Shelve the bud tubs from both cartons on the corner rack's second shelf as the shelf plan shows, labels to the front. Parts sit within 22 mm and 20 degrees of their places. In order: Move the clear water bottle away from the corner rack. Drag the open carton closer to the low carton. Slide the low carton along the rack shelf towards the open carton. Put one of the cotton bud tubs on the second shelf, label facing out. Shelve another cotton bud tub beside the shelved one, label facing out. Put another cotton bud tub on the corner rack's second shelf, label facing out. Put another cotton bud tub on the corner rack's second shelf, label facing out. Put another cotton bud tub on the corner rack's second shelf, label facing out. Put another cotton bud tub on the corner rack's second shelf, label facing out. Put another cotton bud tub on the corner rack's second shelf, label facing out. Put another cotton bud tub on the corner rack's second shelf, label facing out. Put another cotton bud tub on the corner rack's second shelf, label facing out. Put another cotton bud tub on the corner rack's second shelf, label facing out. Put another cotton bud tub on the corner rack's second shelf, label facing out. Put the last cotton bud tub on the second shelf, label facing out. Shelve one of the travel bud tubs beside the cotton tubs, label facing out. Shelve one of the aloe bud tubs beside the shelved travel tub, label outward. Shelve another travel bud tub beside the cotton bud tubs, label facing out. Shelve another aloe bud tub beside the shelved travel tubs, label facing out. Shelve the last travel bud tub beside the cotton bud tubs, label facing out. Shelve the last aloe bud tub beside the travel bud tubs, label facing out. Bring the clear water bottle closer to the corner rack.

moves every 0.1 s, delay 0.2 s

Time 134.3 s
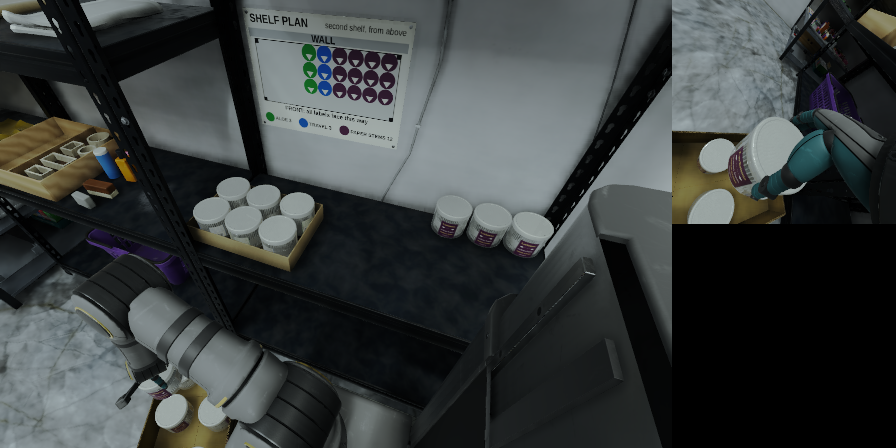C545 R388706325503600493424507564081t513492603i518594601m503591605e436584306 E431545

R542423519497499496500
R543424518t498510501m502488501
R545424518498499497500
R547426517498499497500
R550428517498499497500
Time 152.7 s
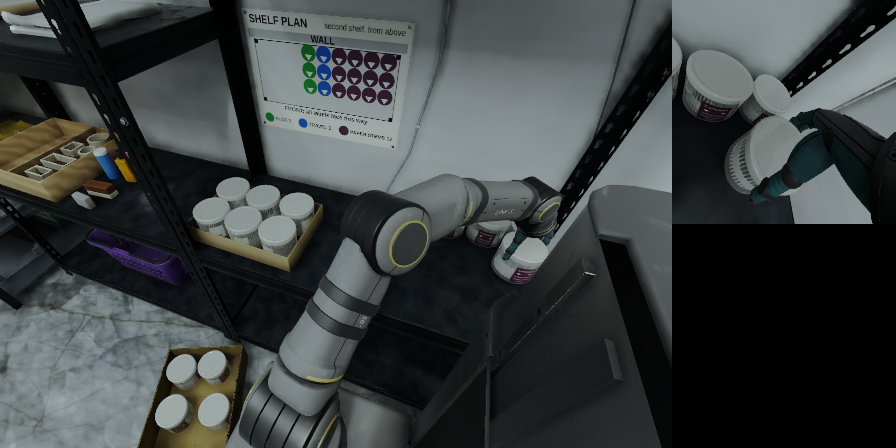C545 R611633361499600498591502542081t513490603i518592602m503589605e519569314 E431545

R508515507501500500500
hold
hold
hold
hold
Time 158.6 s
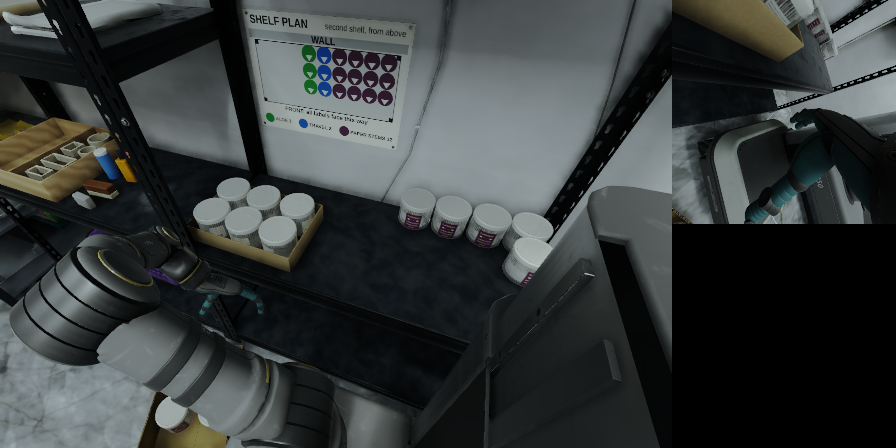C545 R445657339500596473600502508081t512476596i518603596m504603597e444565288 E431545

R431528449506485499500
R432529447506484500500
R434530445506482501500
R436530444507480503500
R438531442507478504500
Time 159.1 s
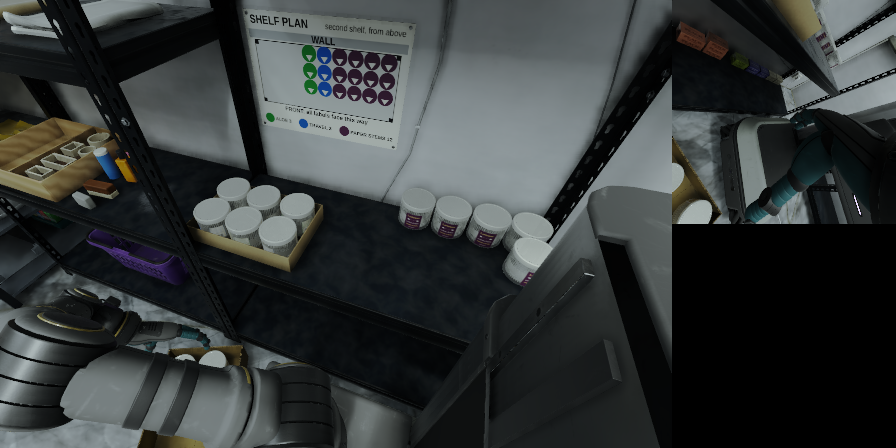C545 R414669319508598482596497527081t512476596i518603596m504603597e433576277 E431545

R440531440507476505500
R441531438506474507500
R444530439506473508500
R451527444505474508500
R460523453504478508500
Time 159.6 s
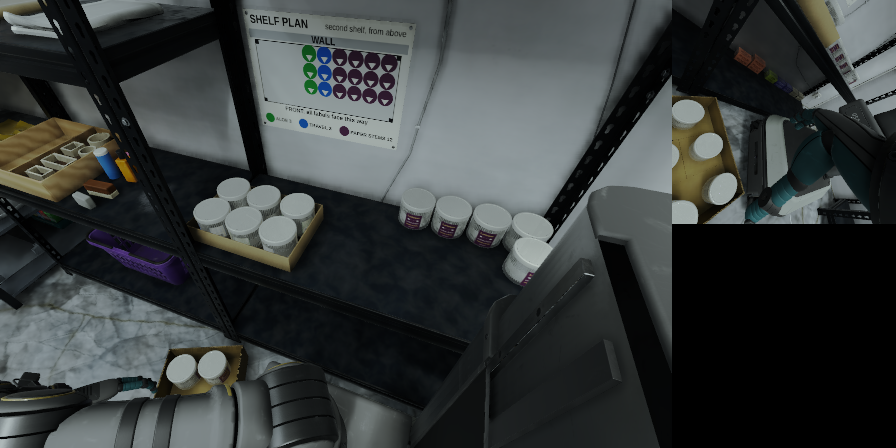C545 R389682297508599494584496554081t512476596i518603596m504603597e427592265 E431545

R474515469502485506500
R486508484
hold
hold
hold
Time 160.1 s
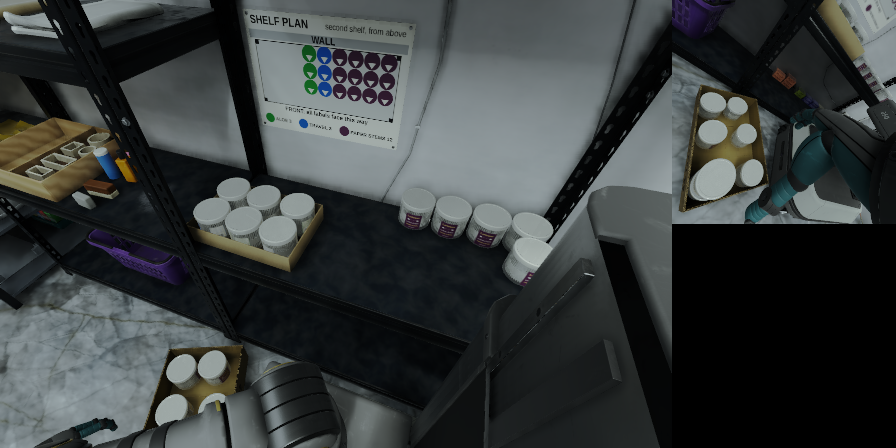C545 R374690280500600500567499574081t512476596i518603596m504603597e426604257 E431545

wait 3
R500500501
hold
hold
R500501501
R500504501e500505500
R500511501e499512501
R500518501e500519500
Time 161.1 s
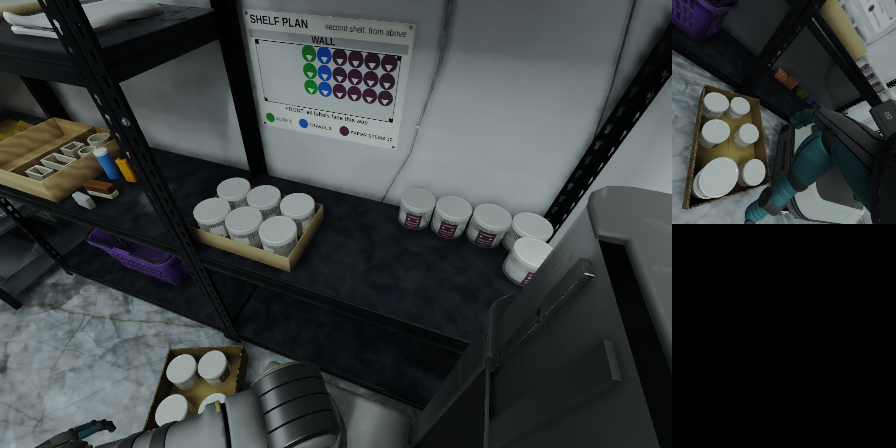C545 R373691280500600500566500575081t512476596i518603596m504603597e426604257 E431545

R501525501e500525500
R501531501e500531500
R500536500e499535501
R500533500e499533501
R500532500e500532501
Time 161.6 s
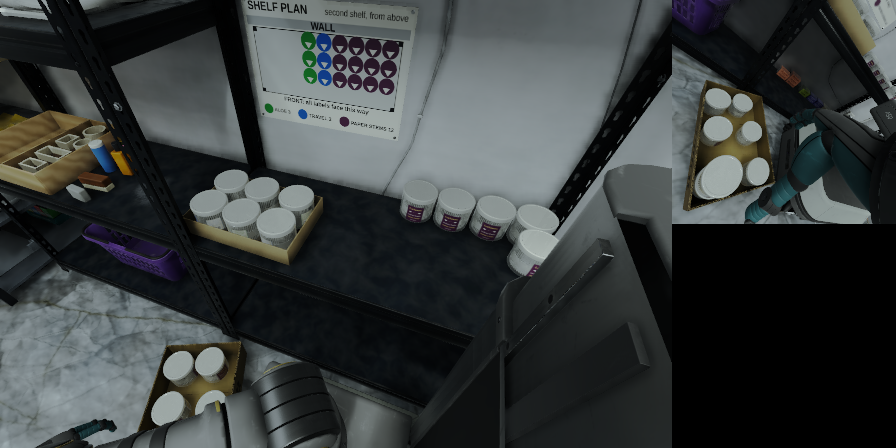C545 R370695276500600500564500576081t512476596i518603596m504603597e423607255 E431545

R500529501e500530500
R500531501e500532500
R500531501e500532500
R500530500e500531500
R500531500e500531500
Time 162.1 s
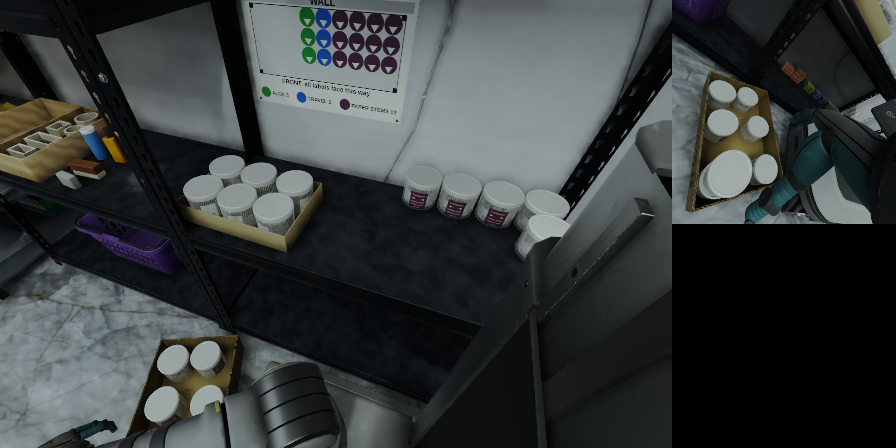C545 R369694277500600500565500576081t512476596i518603596m504603597e422607255 E431545

R500528500e500529500
R500529500e500530500
R500528500e500529500
R500529500e500530500
R500530501e500530500
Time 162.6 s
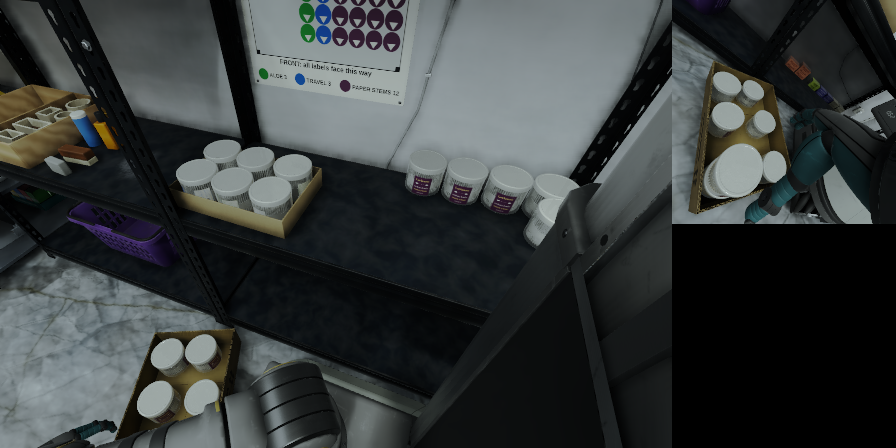C545 R370689280500600500566500575081t512476596i518603596m504603597e422602258 E431545

R500528501e500528500
R500525501e500526500
R500520500e501522499
R500514500
hold
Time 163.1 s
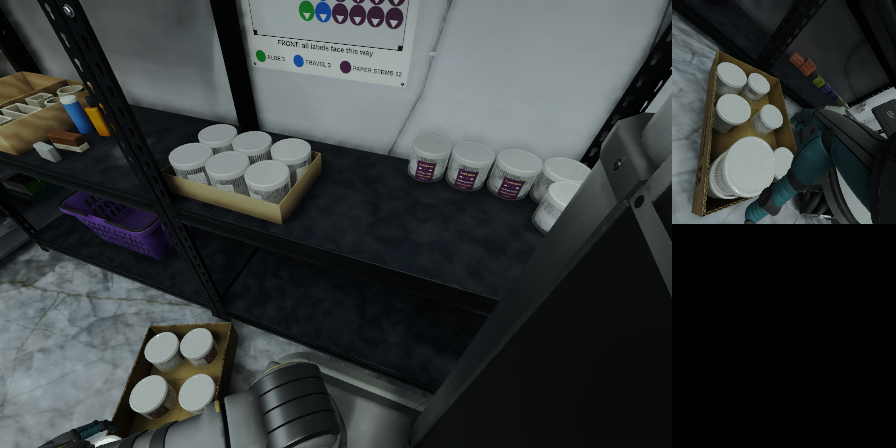C545 R373694277500600500565500576081t512476596i518603596m504603597e426608255 E431545

hold
hold
R501515500
R502529500500500499500
R502540500
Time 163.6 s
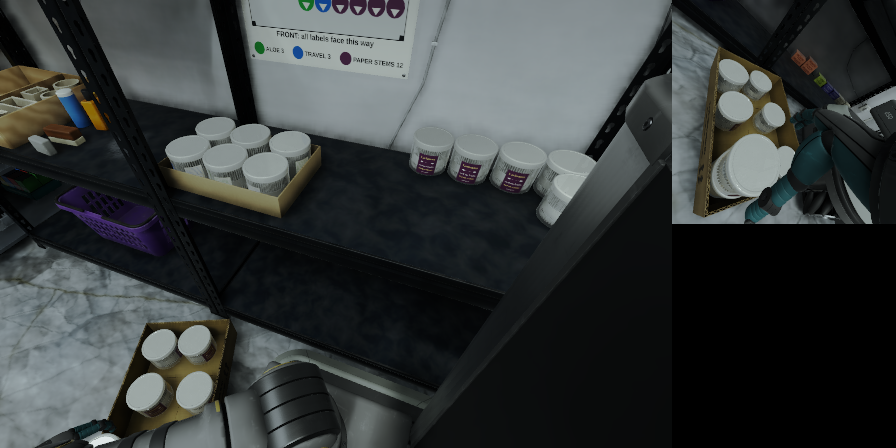C545 R371694278500600500565500576081t512476596i518603596m504603597e425607256 E431545

R501541500
R501536500
R500529500t501503501i500497502m500497502
R500519500t501505503i500495504m500495504
Rt500505503
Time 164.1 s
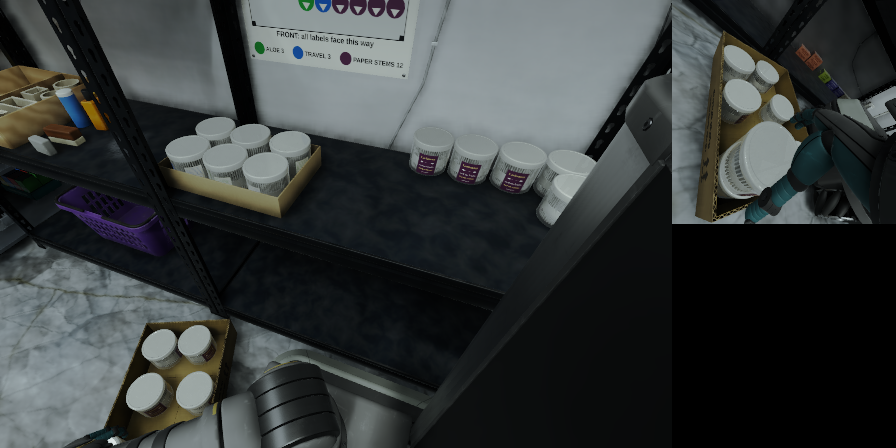C545 R372708278501600500565499576081t512476596i518603596m504603597e423619258 E431545

Ri500494503m500495503
Ri500493504m500494503
Rt500502501i500494503m500494503
Rt500502501i500501500m500495503
Rt500503501m500495502
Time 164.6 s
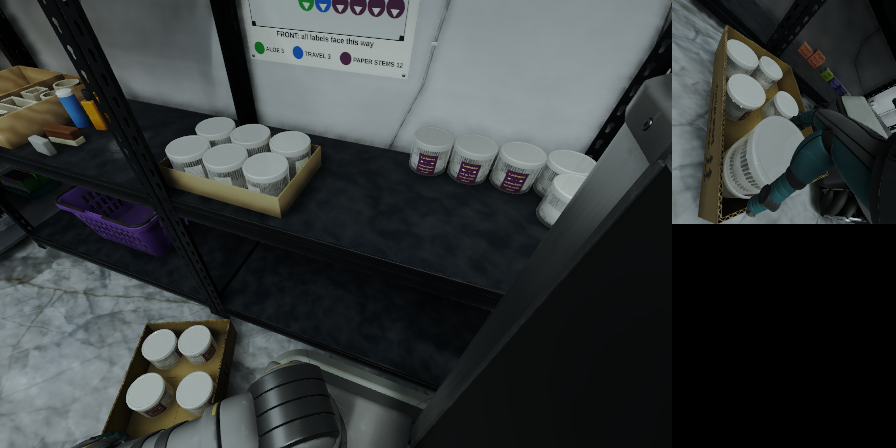C545 R372711278501600500565499576081t513481599i518595601m504595603e424624259 E431545

Rt500504502m500495501
Rt500504502i500501499m500495501
Rt500501501m500495500
Rt501503501i500495502m500498500
Rt501509503i500491504m500496501
Rt500516504i500488504m500494501
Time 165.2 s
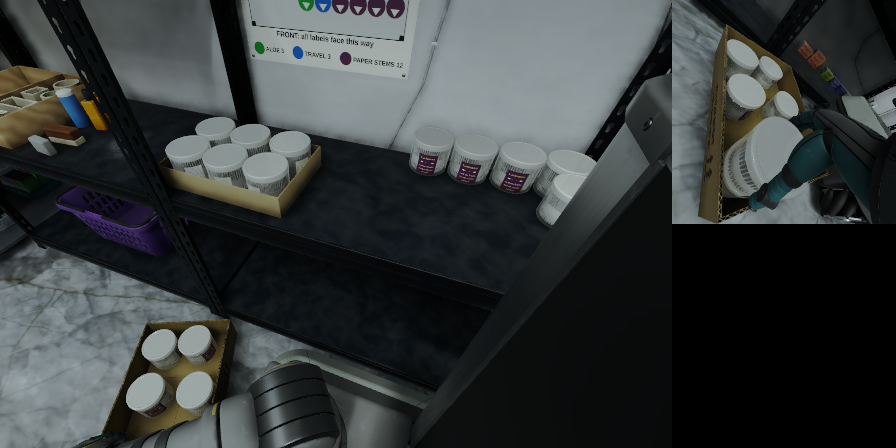C545 R372711278501600500565500576081t512484601i518596600m504588605e424624259 E431545

Rt500516503i500490503m500493501
R501498500t500516503i499490503m500492500
R501494500t500513503i499490503m500491501
R500486500
R500478500
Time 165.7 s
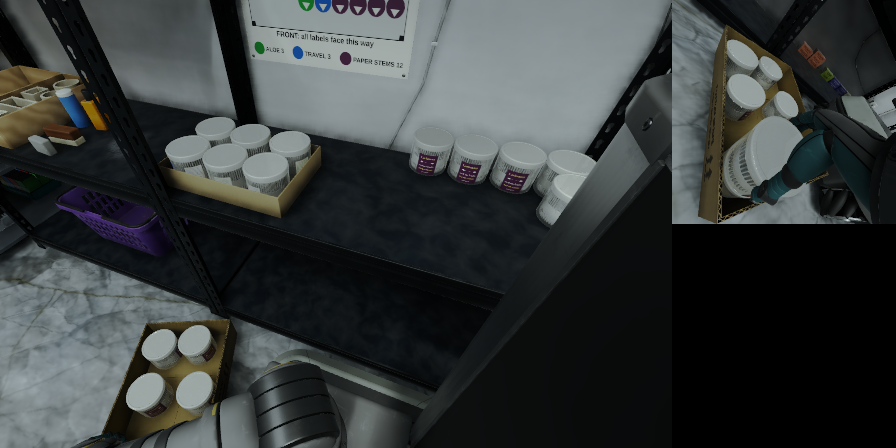C545 R372711278500600500565500576081t513490602i518592602m503588605e424624259 E431545

R500472501
R500469501
R500472500
R500481500
hold
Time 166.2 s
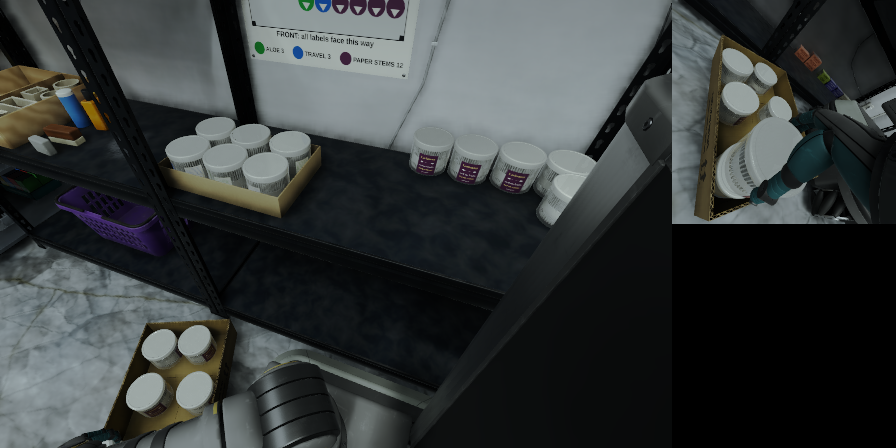C545 R372702278500600500565500576081t513489602i518591603m503588605e424616257 E431545

hold
Rt498513502m501491500
hold
R500497503
R504484514498504499500
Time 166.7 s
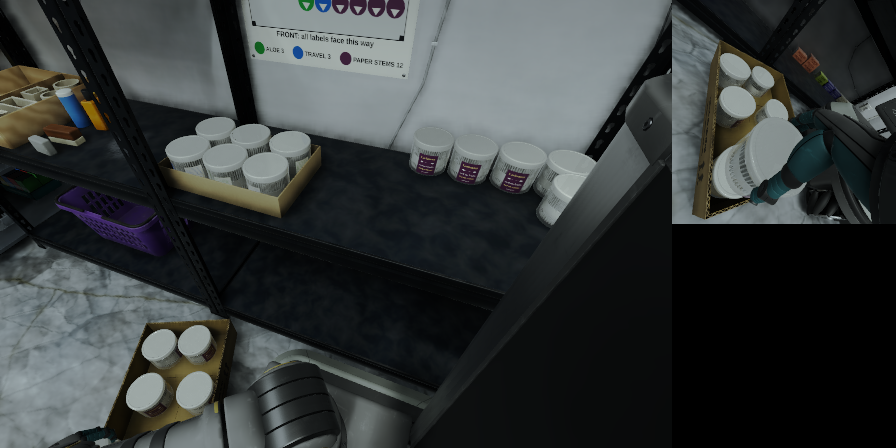C545 R372699278501600500565499576081t513490602i518591602m503588605e424612256 E431545

R509467528497508497500
R515449543495512496500
R519436552494514495500
R523428557494514496500
R525424557494513497500
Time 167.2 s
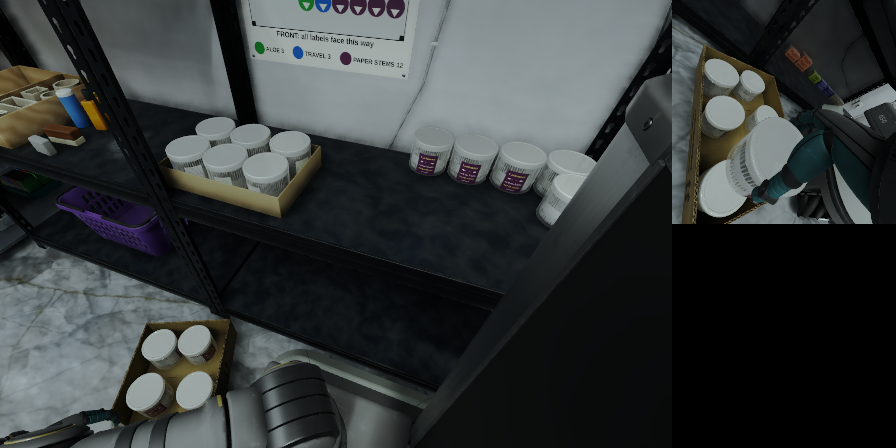C545 R375689286503600497571500570081t512490603i518592602m503588605e424605259 E431545

R527422556495511499500
R528421554496509500500
R529420552497507501500t498510502m502489501
R531420550498506502500
R533421548499505503500
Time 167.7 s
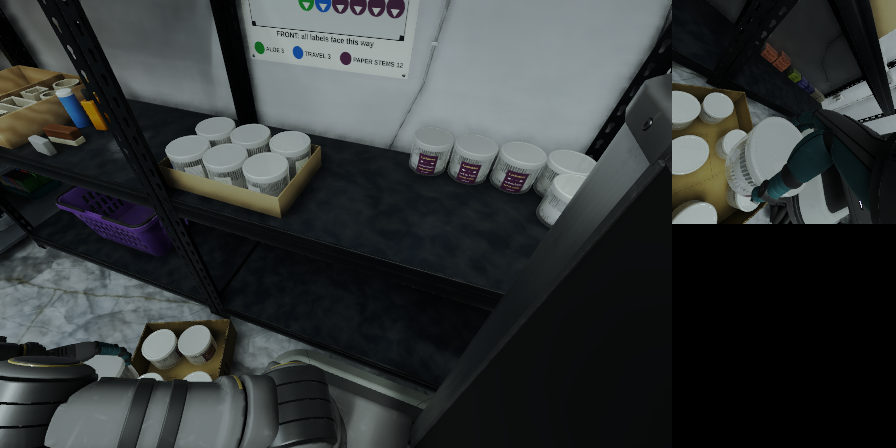C545 R385659308504599489582503558081t512490602i518592602m503588605e430583269 E431545

R535421547499504504500
R538421547499503504500
R540422546500502504500
R543423545500501505500
R546425544500501505500
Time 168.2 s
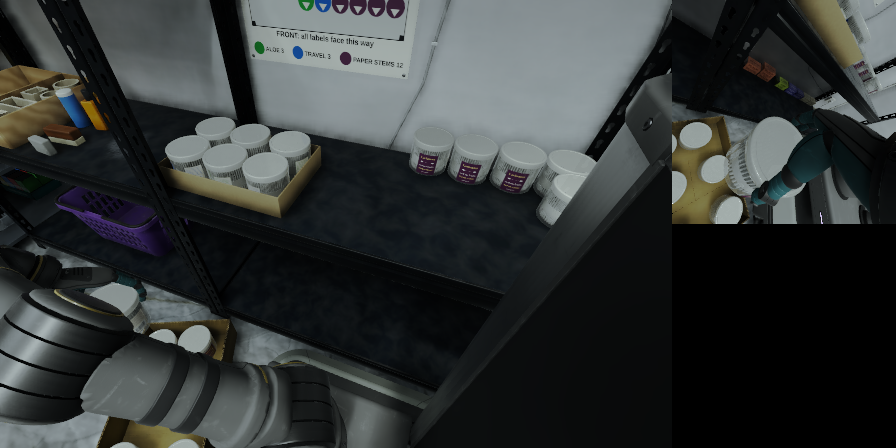C545 R398628327498599487585509553081t512489602i518591603m504587605e442566276 E431545

R550427544500501505500
R553429543501501505500t500512503m500491501
R558432542501500505500
R562435541501500505500
R567439540501500505500
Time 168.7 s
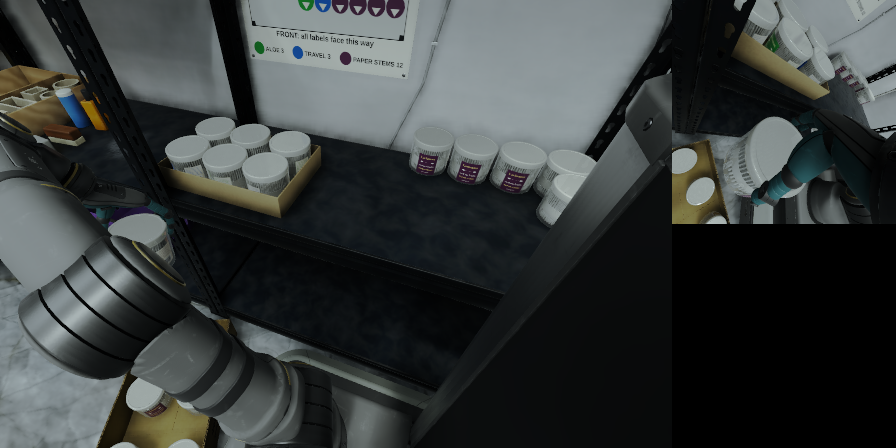C545 R416599344491599487584515552081t512488602i518591603m504587605e457557282 E431545

R571444539501500504500
R576450537501501504500
R580456535e517500513
R585464532501501502500e515501514
R588471530501501501500
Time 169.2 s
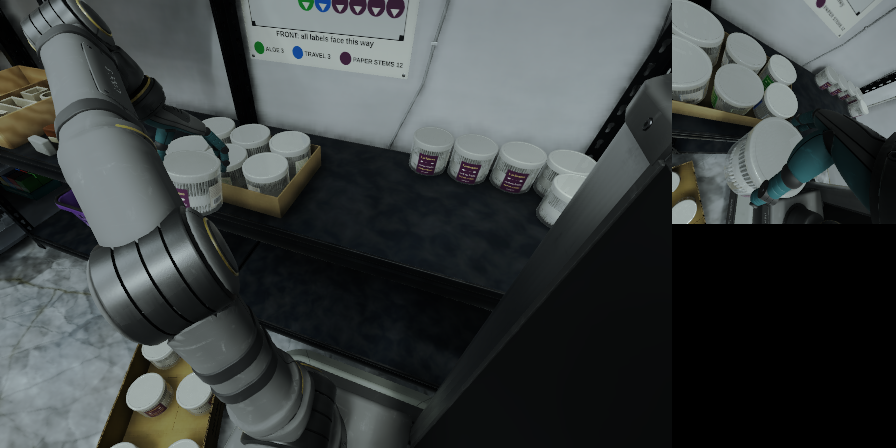C545 R443576360484598488583520552081t512488602i518591603m504588606e467553286 E431545

R591479527
R593486524500502499500t501512503i498491503
R595494520500502498500
R596500517500502497500
R596507513501502497500
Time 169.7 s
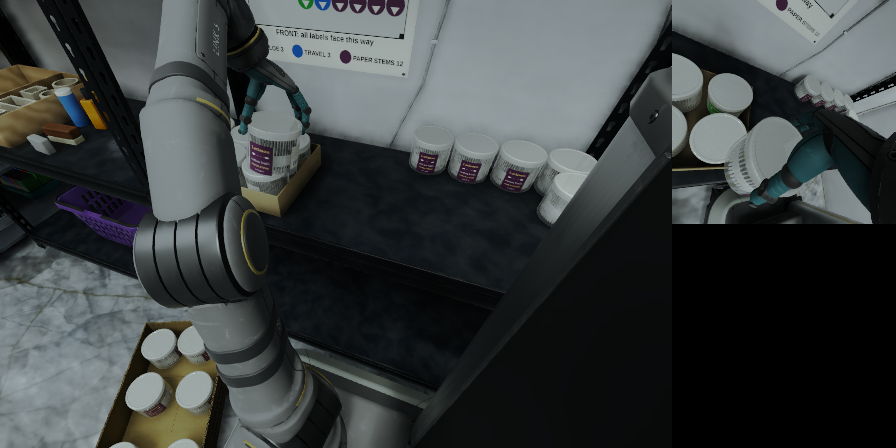C545 R478565371482598489584521550081t513488602i518592602m503588606e473553292 E431545

R596511510501503496500t498512502i499489503
R596516507501503495500
R595519504501503494500
R595522501502503494500
R594524498502503494500m501488501
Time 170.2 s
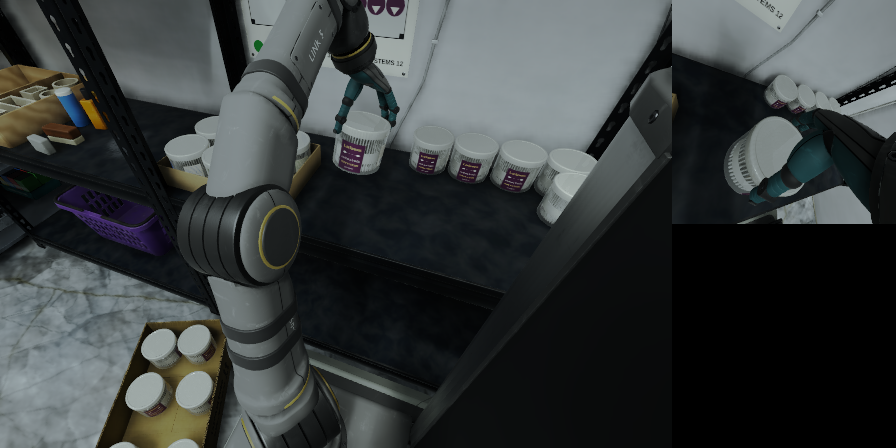C545 R516569376486598490586517548081t513489603i517592602m503588606e479554299 E431545

R594525495503502494500
R593525493504502493500
R593524489505501493500t497509501i500487504
R592524487505500493500
R589525488506500494500
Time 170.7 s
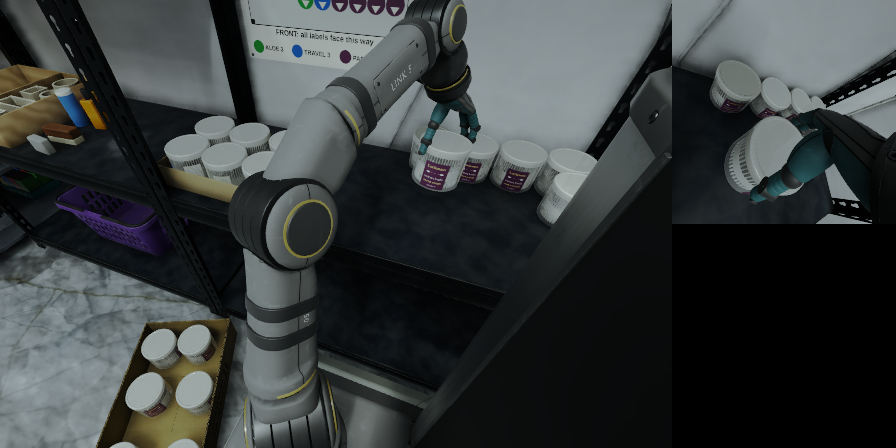C545 R554578374493600493589509545081t513490603i517593602m503589605e487557306 E431545

R583527493505499495500
R568528502
R552529510503500498500
R534527513502500499500
R521523511
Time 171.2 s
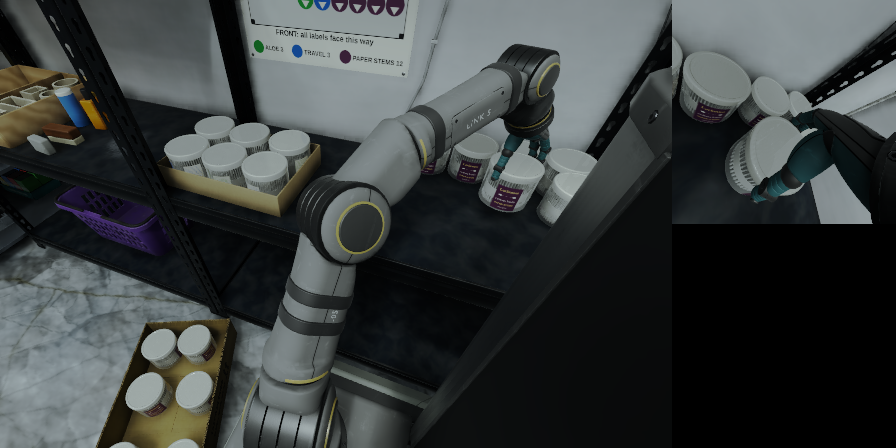C545 R586588371500600499589501546081t513491603i518593602m503589605e502563313 E431545

R510515507
hold
hold
hold
hold
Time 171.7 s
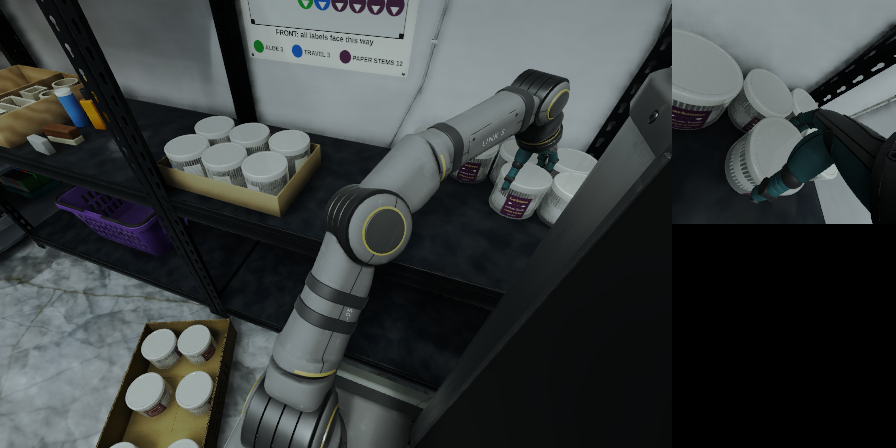C545 R594596374500600500589500546081t513491603i518593602m503589605e509569316 E431545

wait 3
R499499499
Rt497508501i498486504m502487501
hold
hold
Rt498506501i499490503m501490501
R499498500t500502500i500497501m500497500
Rt501500500i500501500m500501500
Rt500499500i500501499m500501499
Rt500499500i500501499m500502499
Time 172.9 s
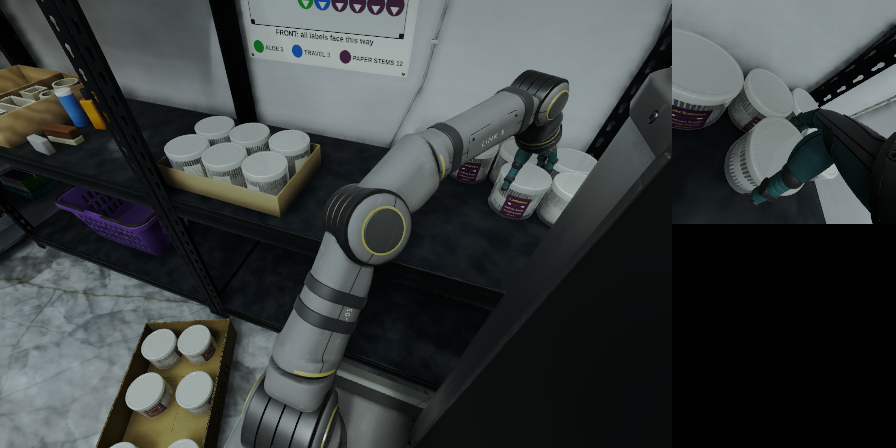C545 R594596374500600500589500546081t512489603i518593602m504590605e509569316 E431545

Rt500499500i500502498m500503498
Rt500497499i500506497m500506497
R499497500t500490494i499511493m500511492
R499489500t498492495i499507495m500508494
R498480499t500499499i499500500m500501500
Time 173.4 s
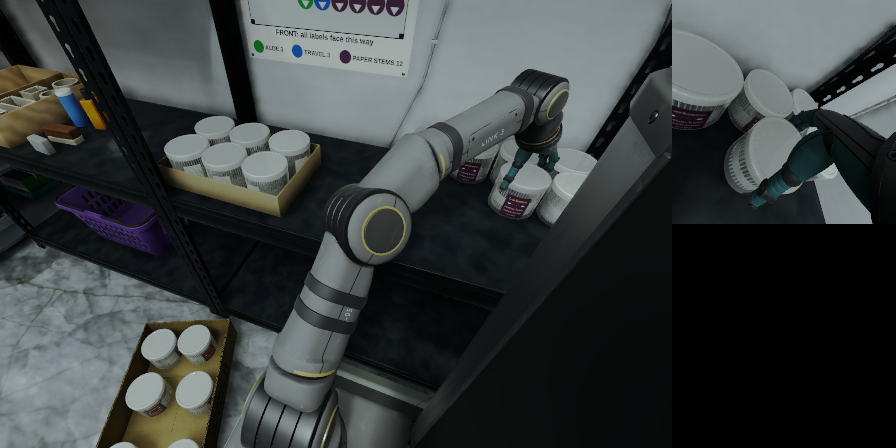C545 R594595374500600500589500546081t513486602i518597599m504594603e509569316 E431545

R493472496t500498498i500501499m500501500
R488468492t500497498m500502499
R483470489t500496497i500501499
R482474488i500499501
R486483491t501499499
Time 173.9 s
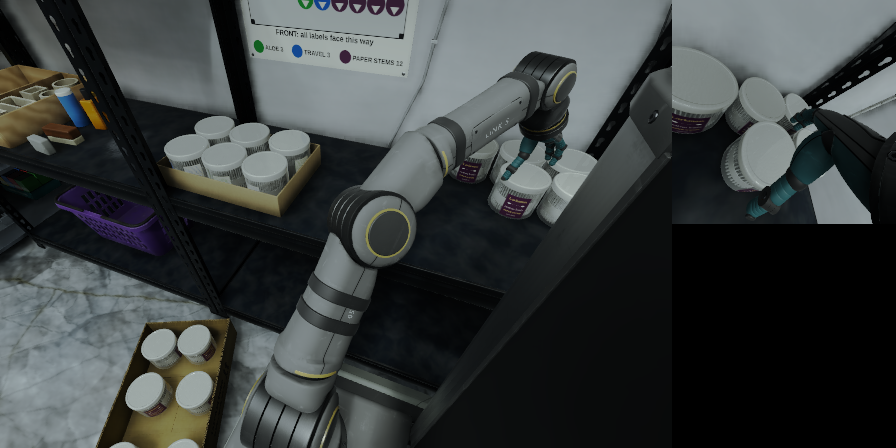C545 R592588373500600500589500546081t512478597i518604595m504601599e510569315 E431545

hold
hold
Ri500499500
hold
hold
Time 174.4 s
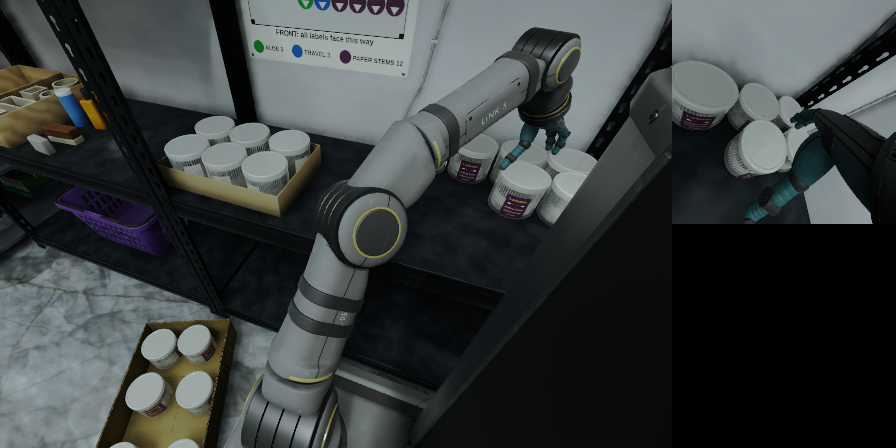C545 R588582370500600500589500546081t513476596i517602596m504603597e507565313 E431545

E509501
E532503
E561505
E581506
R499499500 E579506
E556504
hold
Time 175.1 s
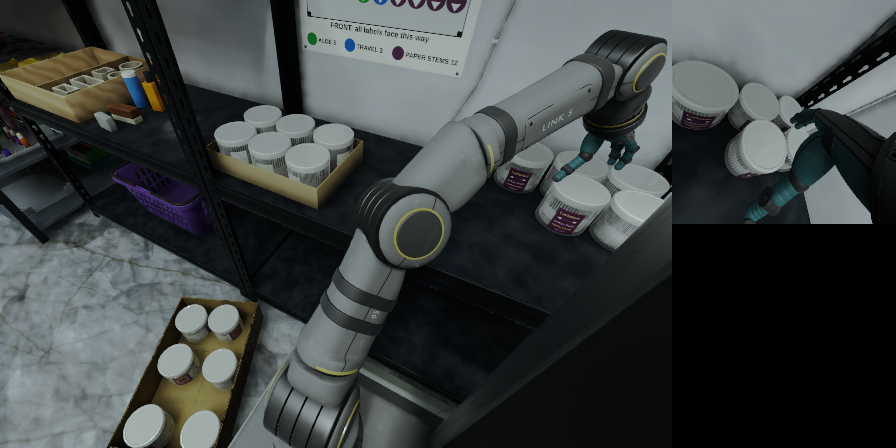C546 R606580360500600500594500534081t513476596i517602596m504603597e518563313 E441546

hold
hold
hold
hold
hold
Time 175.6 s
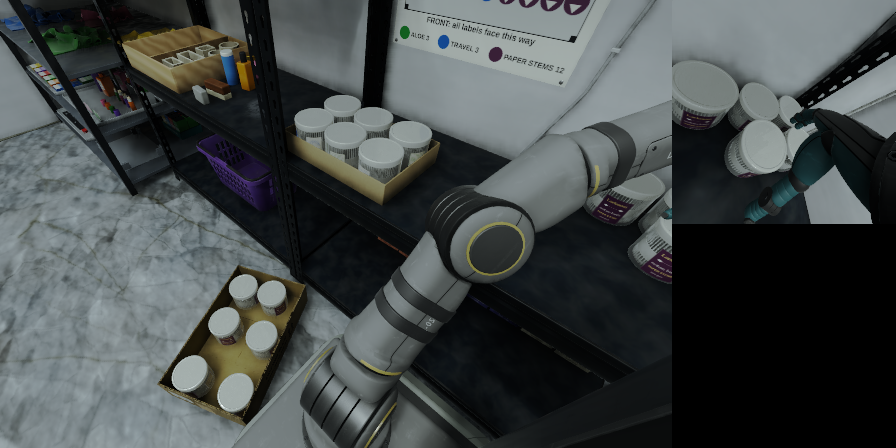C547 R637581330500600500599500510081t513476596i517602596m504603597e541565306 E452547

R481497511501492502500
R462494523503483504500
R442490534504475506500
R430489539505470507500
R423488539504469507500
R419487536503469507500
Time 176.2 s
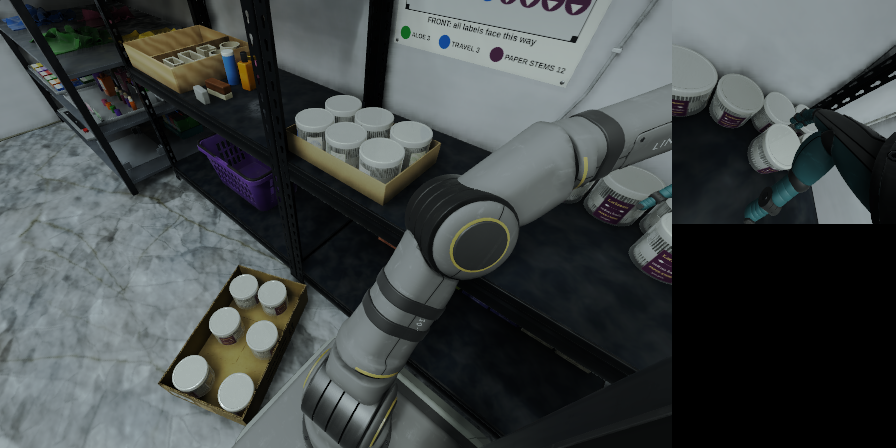C547 R625579337496600503596503527081t513476596i517602596m504603597e534560304 E452547

R416487533502470506500
R414487529502470505500
R413489527501471504500
R412490525501472504500
R412493523500473503500
